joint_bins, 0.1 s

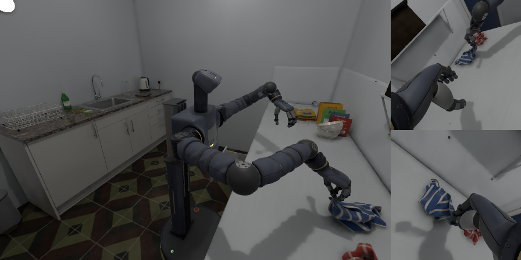R joints 98 32 -95 92 56 -69 68, 661 -110 1012, 14 0 -99, 99 0 14, 0, tips 12 49 122, 21 46 124, 2 56 128, -12 47 122, -28 49 110. L joints 101 71 -65 124 96 -73 23, 451 216 1152, 14 -10 -98, -81 56 -17, 60, tips 15 -9 124, 21 -84 125, 4 -85 125, -12 -85 122, -28 -87 110. Torso joints 649. Base. Camera 417 -806 1525, -41 82 -41, 90 44 -1

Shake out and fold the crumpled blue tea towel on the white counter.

131 129 130 133 126 124 130 0 128 128 128 128 128 128 128 128 128 128 128 128 128 128 128 128 128 128 128 128 128 128 159 128 128 128 128 128 128 128 128 128 128 128 128 128 128 128 128 128 128 128
